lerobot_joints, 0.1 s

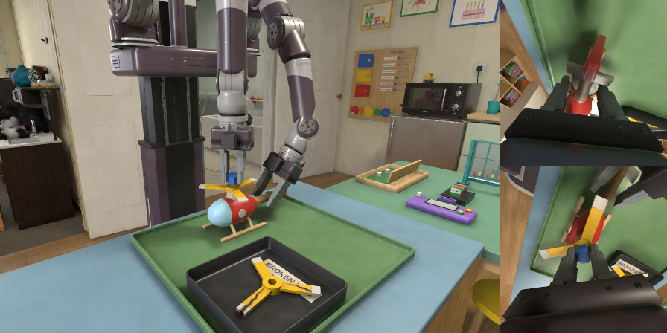R joints -15 57 25 98 -123 0 -171, 384 -103 147, 1 0 -100, 78 63 0, 27. L joints -11 69 58 35 57 39 -129, 385 4 64, -18 -50 -85, 98 -1 -20, 50. Torso joints 905. Base. Camera 930 -516 380, -73 62 -29, 65 76 1
{"right_j1.pos": -15.1, "right_j2.pos": 57.2, "right_j3.pos": 24.6, "right_j4.pos": 98.0, "right_j5.pos": -122.6, "right_j6.pos": 0.4, "right_j7.pos": -171.3, "right_grip.pos": 29, "left_j1.pos": -11.3, "left_j2.pos": 69.2, "left_j3.pos": 58.2, "left_j4.pos": 34.6, "left_j5.pos": 57.4, "left_j6.pos": 38.8, "left_j7.pos": -128.5, "left_grip.pos": 53, "t1.pos": 904.7, "forward.pos": 0.0, "left.pos": 0.0, "turn_left.pos": 0.0}

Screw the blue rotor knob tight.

{"right_j1.pos": -15.1, "right_j2.pos": 57.3, "right_j3.pos": 24.9, "right_j4.pos": 97.7, "right_j5.pos": -122.6, "right_j6.pos": 0.4, "right_j7.pos": -171.3, "right_grip.pos": 0, "left_j1.pos": -11.8, "left_j2.pos": 70.6, "left_j3.pos": 57.8, "left_j4.pos": 33.6, "left_j5.pos": 58.1, "left_j6.pos": 38.5, "left_j7.pos": -128.6, "left_grip.pos": 53, "t1.pos": 904.5, "forward.pos": 0.1, "left.pos": 0.0, "turn_left.pos": 0.0}
